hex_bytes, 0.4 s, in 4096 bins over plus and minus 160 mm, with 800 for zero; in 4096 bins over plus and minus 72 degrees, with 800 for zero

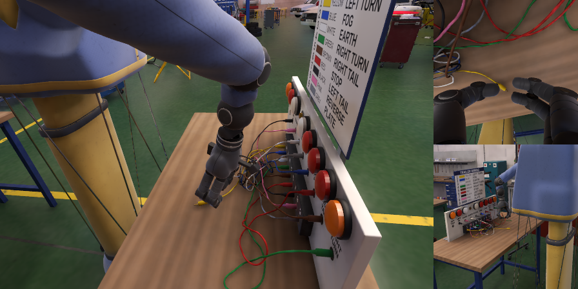R -23 448 469, -19 97 13, -53 0 -85, 21, tips 0 -23 158, 15 21 160, -15 21 160. Base. Camera 538, -3 53 85, 100 6 0

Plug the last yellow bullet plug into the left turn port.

66179F96174B8164C8DB9800800800800800800800800800800800800
